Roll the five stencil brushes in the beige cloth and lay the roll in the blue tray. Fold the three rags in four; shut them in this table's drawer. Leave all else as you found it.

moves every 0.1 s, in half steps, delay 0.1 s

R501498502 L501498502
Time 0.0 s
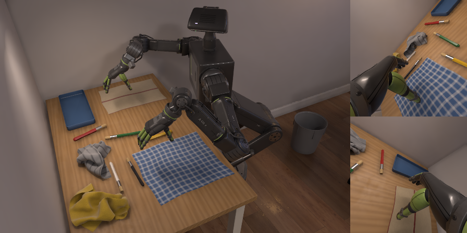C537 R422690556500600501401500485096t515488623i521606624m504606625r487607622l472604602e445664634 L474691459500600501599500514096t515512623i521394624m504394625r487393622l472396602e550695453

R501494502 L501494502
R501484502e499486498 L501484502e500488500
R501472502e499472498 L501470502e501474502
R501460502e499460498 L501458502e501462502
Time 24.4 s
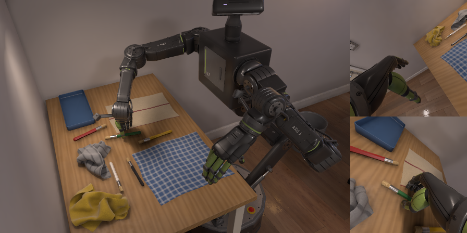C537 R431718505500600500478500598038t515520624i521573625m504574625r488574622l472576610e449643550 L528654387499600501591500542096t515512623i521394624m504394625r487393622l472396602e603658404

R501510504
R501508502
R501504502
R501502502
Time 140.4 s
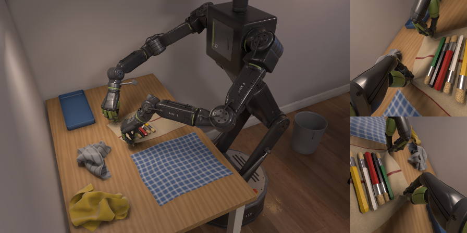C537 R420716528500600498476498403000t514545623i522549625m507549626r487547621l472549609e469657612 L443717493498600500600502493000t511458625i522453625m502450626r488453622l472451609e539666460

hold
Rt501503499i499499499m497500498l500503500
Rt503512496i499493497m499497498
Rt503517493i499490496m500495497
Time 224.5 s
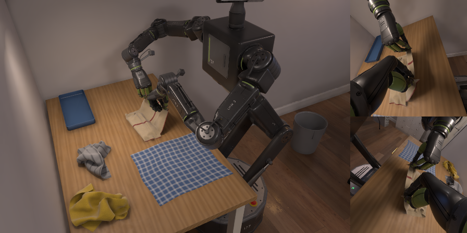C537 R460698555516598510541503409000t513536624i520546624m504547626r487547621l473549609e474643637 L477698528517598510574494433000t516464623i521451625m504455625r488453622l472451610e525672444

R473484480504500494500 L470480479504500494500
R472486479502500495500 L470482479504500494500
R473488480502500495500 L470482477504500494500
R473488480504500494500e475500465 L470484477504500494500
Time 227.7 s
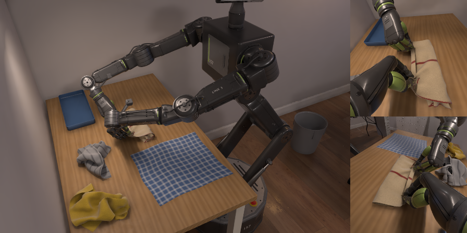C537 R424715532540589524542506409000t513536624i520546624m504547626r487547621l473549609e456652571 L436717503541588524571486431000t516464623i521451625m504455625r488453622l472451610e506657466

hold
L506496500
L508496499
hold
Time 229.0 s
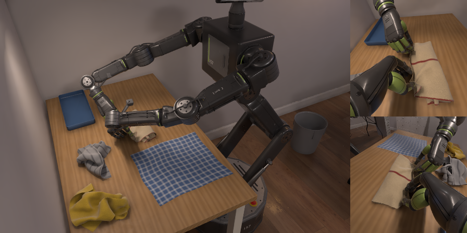C537 R423715534540589524542506409037t515520625i521572626m504573626r487572623l471574610e456652571 L437717502541588524571486431037t515480624i521427626m504427626r487430622l471425610e506657463

R503496503r501505499l501504499 L507496495t500503500i500496500r500493499l501496499e499494496
R504494505i500501500r500504499l501503499 L505494496l501498499
hold
L506498500
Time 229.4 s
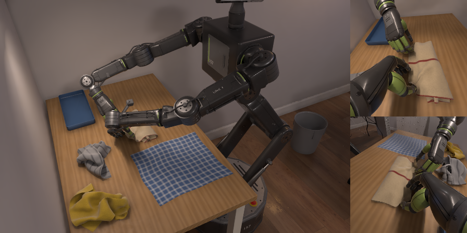C537 R423715534539589524542506409044t515517624i521577625m504576625r488576621l472578609e456651570 L437716501540588524571486431044t515483624i521423626m504424625r487423621l472421609e506656461

hold
hold
L504496499
hold
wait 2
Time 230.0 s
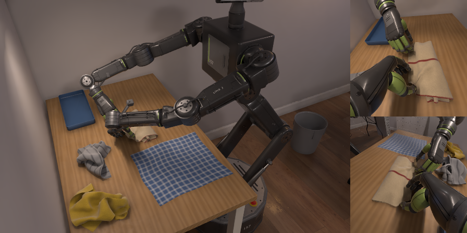C537 R423715534539589524542506409044t515517624i521577625m504576625r488577621l472579609e456651571 L437716501541588524571486431044t515483624i521423626m504424625r487423621l473421609e507657461

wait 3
R505484502t500496500i500504500m500505500r500505500l500505500 L504486499
R506468504t500484500i500516500m500517500r500516500l501513499 L506472498
R504458505t500476500i500523500m500525500r500521501l500520496 L507462495e501482476
R504456505r500518500 L509458494e501480476
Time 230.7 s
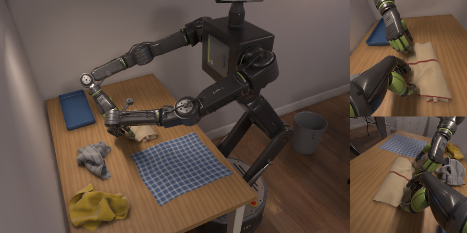C537 R423712535539589524542506410054t515513624i521581626m504582625r488582622l472584609e455651574 L437714501541588524571486431044t515483624i521423626m504424625r487423621l473421609e507656459

R503460503t500488499i500509500r500511500l500509496 L507460491
R503466503500502500500i500504500r500506499l500505498 L509464490498500501500
R507476502500504500500 L513470489498498501500
R509482501499508503500 L520472486497498503500
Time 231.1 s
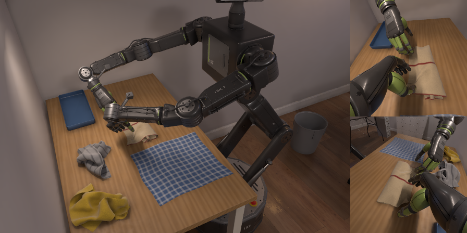C537 R422704535540589524541506409094t515492624i521602626m504602625r487602622l473600605e454648582 L439705499540589524571486431044t515483624i521423626m504424625r487423621l473421609e509652452

R511486500496512506500 L528474478496496506500
R513486499494516507500e504500559 L535474474495494508500
R515486500493522509500 L543476472495492508500
R517488500494526511500 L549476470493492509500
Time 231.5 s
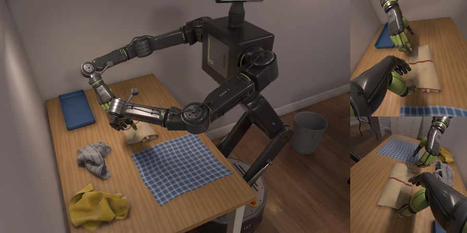C537 R424701535538591518532505405094t515492624i521601626m504602625r487603621l472602604e455648595 L444700495535591522574488434044t515483624i521423626m504424625r487423621l473421609e516652439

R519488499494528513500 L552478469491490510500
R521488498494530513500 L554480468491490510500
R521490498495532515500 L555482466491490510500e555484444
R521492498495534515500 L555484466491490510500
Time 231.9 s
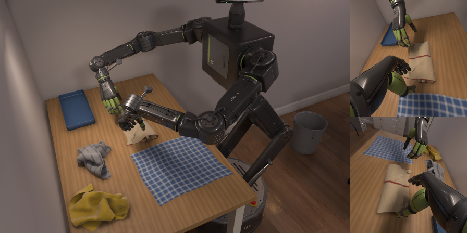C537 R428699535532595506511503401094t515492624i521601626m504602625r487603621l472602604e459649611 L455696488526595519580489441044t515483624i521423626m504424625r487423621l473421609e528650425

R520492496497534514500 L552486467490490508500
R520494496497532514500 L550490470490490508500
R519494495499532513500 L547490471490492508500
R519496495500530511500 L541494473491492506500
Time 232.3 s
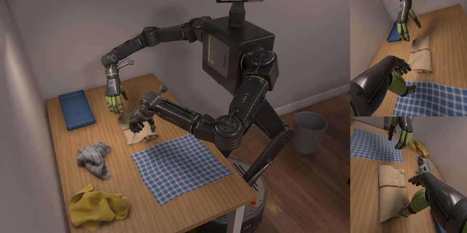C537 R431698534523597498489501401094t515492624i521601626m504602625r487603621l472602604e463647620 L464694482519597514584491447044t515483624i521423626m504424625r487423621l473421609e537648419

R519498493502528510500 L535496475491492504500
R519498493503528507500 L532498479493492503500
R518498491503530507500 L529498480493494503500
R520500490503532507500 L529498480492494501500
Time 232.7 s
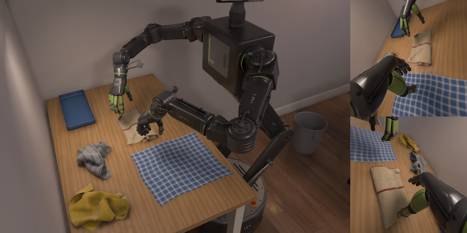C537 R434698532515599495467501405094t515492624i521601626m504602625r487603621l472602604e466646626 L471693477515598509587491452044t515483624i521423626m504424625r487423621l473421609e546647414

R521502488503532507500 L531498479492494501500
R521502488503534507500 L531498479492492501500
R522502485505534507500e493506488 L529498480491492499500
R521502483505534507500e489510478 L527498481491494499500
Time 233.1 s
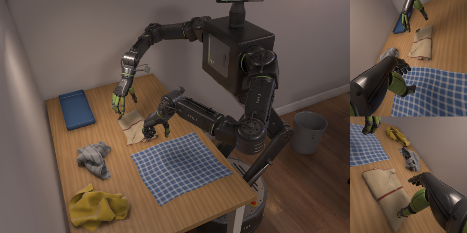C537 R438699530508600495443500418094t515492624i521601626m504602625r487603621l472602604e466646626 L478693472513599504590489458044t515483624i521423626m504424625r487423621l473421609e553645410

R519500484504532505500e488512475 L525498482491494499500
R518502486504532505500 L525498482493494498500
R518502486504530505500 L522498485493496498500
R518502486504528505500 L521498488493496498500e509488496
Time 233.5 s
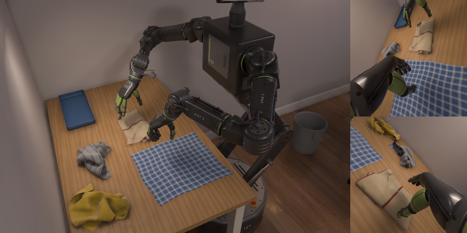C537 R442700526503600497425500433094t515492624i521601626m504602625r487603621l472602604e464650621 L483693467514599499592486463044t515483624i521423626m504424625r487423621l473421609e557644409

R515502488503524503500 L517498489493496498500
R513504489503520501500 L513498490495496498500
R512502491503516501500 L510498494
R509500494503512501500 L509498496497498499500
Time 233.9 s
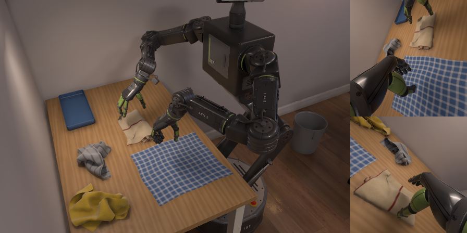C537 R444701524501600499416500446094t515492624i521601626m504602625r487603621l472602604e463652616 L486693465515599495593484466044t515483624i521423626m504424625r487423621l473421609e559642408

L506498498
hold
hold
hold
hold
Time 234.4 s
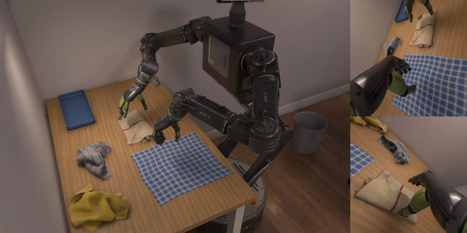C537 R445701523500600500413500450094t515492624i521601626m504602625r487603621l472602604e462654613 L487693464516599494593483467044t515483624i521423626m504424625r487423621l473421609e559642408

hold
L499500503
hold
R501500502
L501498502
hold
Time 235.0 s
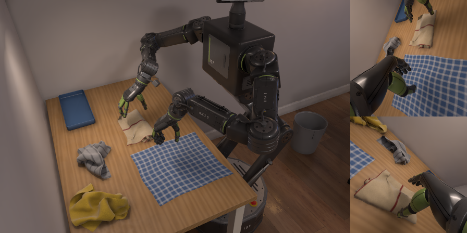C537 R445701523500600500413500450094t515492624i521601626m504602625r487603621l472602604e462654613 L487694464516599494593483467044t515483624i521423626m504424625r487423621l473421609e559642408

R503498501t500496499i500505498m500505500r500504500l500503499
R504502500
R506506500
R506508500
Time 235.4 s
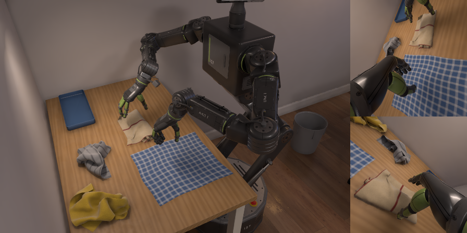C537 R446702523501600500413500450096t515488623i521602626m503606625r487606621l472603603e462654613 L487694465516599494593483467044t515483624i521423626m504424625r487423621l473421609e559642408

R506510500
R506510500501502502500
R506510500
R506508498
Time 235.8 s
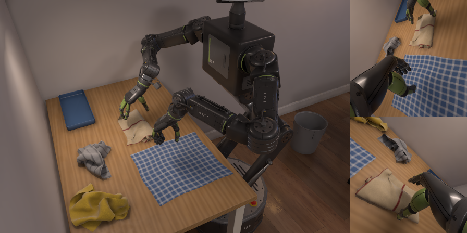C537 R447704523500600500413500451096t515488623i521601626m503607625r487607621l472603603e462655613 L487694465516599494593483467044t515483624i521423626m504424625r487423621l473421609e559642408

R504508499
R504508500
R506510500498502501500
R506510500
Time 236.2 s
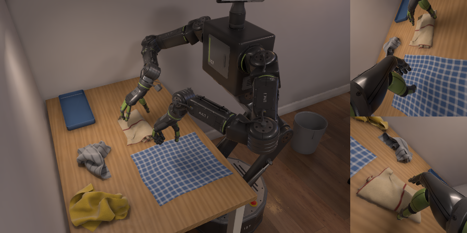C537 R447706523500600500413500451096t515488623i521601626m503607625r487607621l472603603e463657612 L487694465516599494593483467044t515483624i521423626m504424625r487423621l473421609e559642408

R506510500
R504508500
R504508499
R504508499
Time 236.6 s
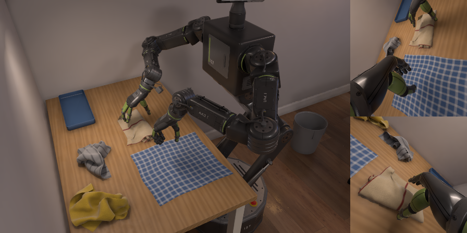C537 R448709522500600500412499452096t515488623i521601626m503607625r487607621l472603603e463658612 L487694465516599494593483467044t515483624i521423626m504424625r487423621l473421609e559642408

R504510500
R503510503
R503510501
R504508500
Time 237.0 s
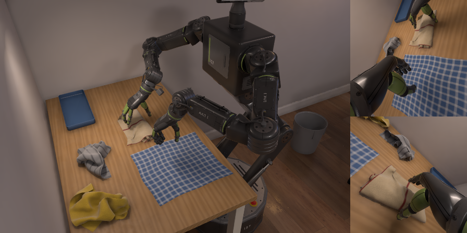C537 R449711522500600500412500452096t515488623i521601626m503607625r487607621l472603603e464659612 L487694465516599494593483467044t515483624i521423626m504424625r487423621l473421609e559642408

R504510500
R503510501
R503510501
R503510501
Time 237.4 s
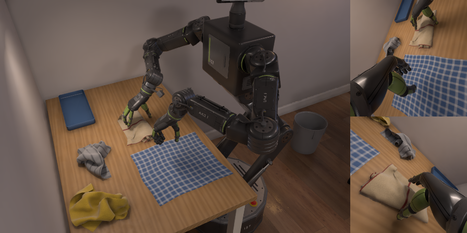C537 R449714522500600500412499452096t515488623i521601626m503607625r487607621l472603603e465661612 L487694465516599494593483467044t515483624i521423626m504424625r487423621l473421609e559642408

R502510499
R502508499
R503508501
R503510501
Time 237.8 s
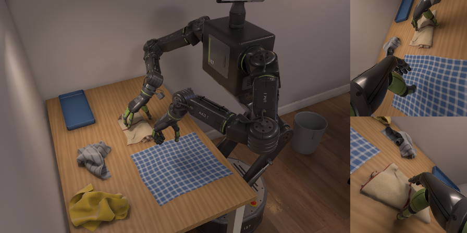C537 R449716522500600500412499452096t515488623i521601626m503607625r487607621l472603603e465662611 L487694465516599494593483467044t515483624i521423626m504424625r487423621l473421609e559642408

R501510502
R500510500
R500508500
R503508501
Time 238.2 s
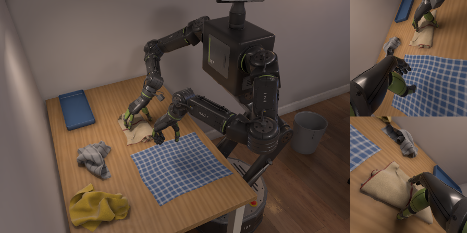C537 R449719522500600500412499452096t515488623i521601626m503607625r487607621l472603603e466663611 L487694465516599494593483467044t515483624i521423626m504424625r487423621l473421609e559642408

R503506501
hold
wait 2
R501498502t500510501i500498500m501495500r500494500l500496502
Ri500498500
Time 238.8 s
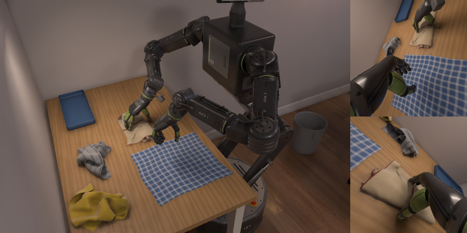C537 R449720522500600500412499452096t515488623i521601626m504607625r487607621l473603603e466664611 L487694465516599494593483467044t515483624i521423626m504424625r487423621l473421609e559642408

Rm500494500r500494500l500495502
Rt500506500m500494500r500494500l499495502
Rt500507500m500494500r500494500l499495502
Rt500507500i500506498m500495500r500494500l499494502
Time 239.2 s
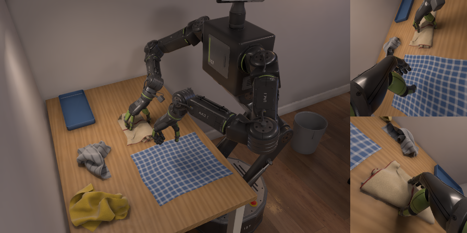C537 R449720522500600500412499452084t515498624i521595627m504600625r487599621l473594607e466664611 L487694465516599494593483467044t515483624i521423626m504424625r487423621l473421609e559642408

Rt500507500i500509497m500495500r500494500l500495501
Rt500507500m500495500r500494500l500497500
Rt500506500m500495500r500494500l499501499
Rt500501500m500495500r500494500l499503498
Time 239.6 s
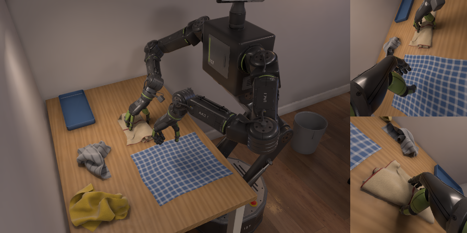C537 R449720522500600500412499452076t515505624i521599626m504594625r487593621l474583611e466664611 L487694465516599494593483467044t515483624i521423626m504424625r487423621l473421609e559642408

Rm500495501r500494501
Rm500495501r500494501
Rm500495500r500494500l499508498
Rm500495500
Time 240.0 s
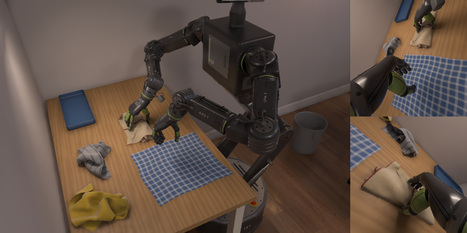C537 R449720522499600500412499452074t515505624i521600626m504588626r487586622l473583611e466664611 L487694465516599494593483467044t515483624i521423626m504424625r487423621l473421609e559642408

Rm500495500r500495500
Rm500495500r500495500
Rm500495500r500495500
Rm500495500r500495500
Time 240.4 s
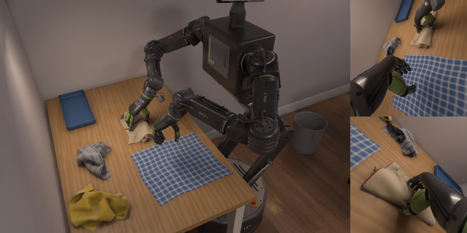C537 R449720522499600500412499452072t515505624i521600626m504583626r487581622l472590609e466664611 L487694465516599494593483467044t515483624i521423626m504424625r487423621l473421609e559642408

Rm500495500r500495500
Rm500494500r500495500
Rm500494500r500495500
Rm500494500r500495500
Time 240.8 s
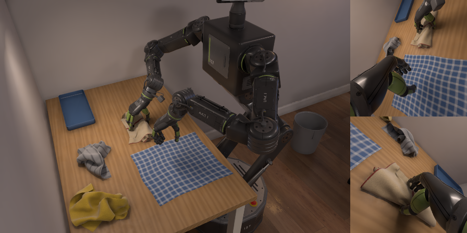C537 R449720522500600500412499452069t515505624i521600626m504578626r487576621l472590609e466664611 L487694465516599494593483467044t515483624i521423626m504424625r487423621l473421609e559642408

Rm500494500r500495500
Rm500494500r500495500
Rm500494500r500495500
Rm500493499r500495500
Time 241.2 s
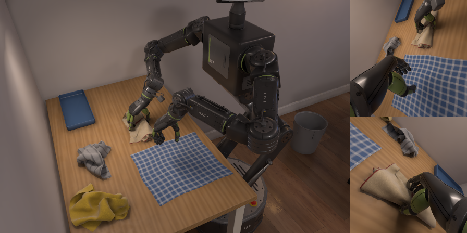C537 R449720522500600500412499452066t515505624i521600626m504572626r488570621l472590609e466664611 L487694465516599494593483467044t515483624i521423626m504424625r487423621l473421609e559642408

Rm500493499r500495500
Rm500493499r500495500
Rm500494500r500495500
Rm500494500r500495500
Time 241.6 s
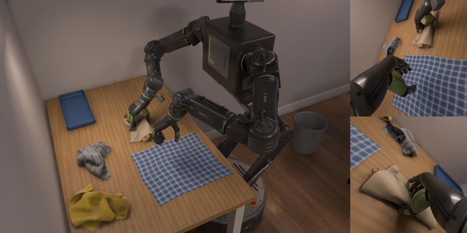C537 R449720522500600500412499452064t515504624i521600626m504565626r488563622l472590609e466664611 L487694465516599494593483467044t515483624i521423626m504424625r487423621l473421609e559642408

Rt500507501i500502500m500498499r500511501
Rt501515500i500498501m500497498r500517500
Rt501523499i500493502m500496497
Rt501523497i500490502m500494497l500499500
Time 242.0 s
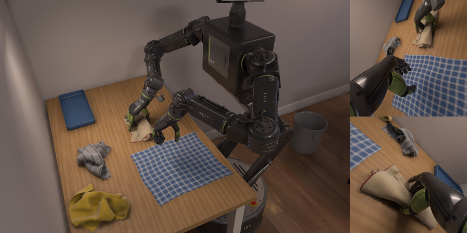C537 R449720522500600500412499452057t515510624i521600626m504564626r488573622l472590609e466664611 L487694465516599494593483467044t515483624i521423626m504424625r487423621l473421609e559642408

Rt501520497i500492501m500491497r500501500
Rt500517497i500495500m501489497r500497500
Rt500511498i500498499m501491498r500496500l500498500
Ri500500498m501490498r500496500
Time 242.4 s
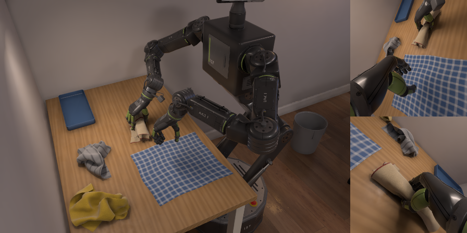C537 R449720522500600500412499452035t517524623i520586629m504562625r488576622l472589609e466664611 L487694465516599494593483467044t515483624i521423626m504424625r487423621l473421609e559642408

Rt500511498i500501498r500497500
Rm500490497l500499500
Rt499506499i501503498m500491497r500497500
Rt498500500i501504499m500491498r500496500
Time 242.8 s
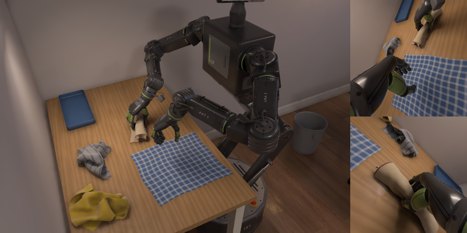C537 R449719522499600499412499452031t517526623i520585627m504560626r488572622l472587609e466663611 L487694465516599494593483467044t515483624i521423626m504424625r487423621l473421609e559642408

Rm501491498r500496500l500499500
Rm501491498r500497500
hold
Rt499505500
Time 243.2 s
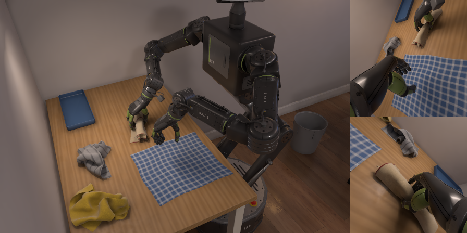C537 R449719522499600499412499452036t517522624i521589626m504557626r488568622l472585609e466663611 L487694465516599494593483467044t515483624i521423626m504424625r487423621l473421609e559642408

hold
Re497496497
R503500501
Ri500499500r500499500
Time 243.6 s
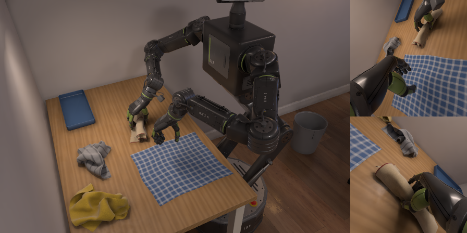C537 R449719522499600500412499452036t517521624i521589626m504556626r488567622l472585609e465663611 L487694465516599494593483467044t515483624i521423626m504424625r487423621l473421609e559642408

R503500503
R503500503m500494498
R501498504t499507499
hold
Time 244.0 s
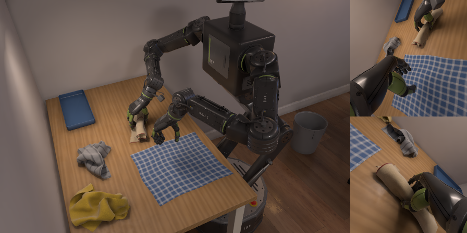C537 R449719522499600499412499452035t517521624i521588626m504555627r488566622l472585609e465662611 L487694465516599494593483467044t515483624i521423626m504424625r487423621l473421609e559642408

Rm500493498r500499500
R503500501i500499500
hold
Rt499507499
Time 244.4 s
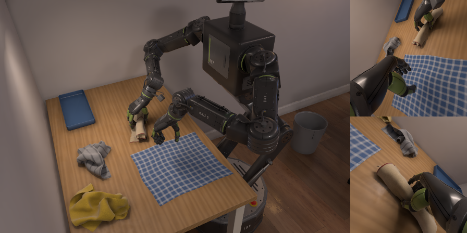C537 R449719522499600500412499452034t517522624i521588626m503555627r488566622l472585609e465662611 L487694465516599494593483467044t515483624i521423626m504424625r487423621l473421609e559642408

Rr500499500
Ri500499500
hold
R501498502m501493497
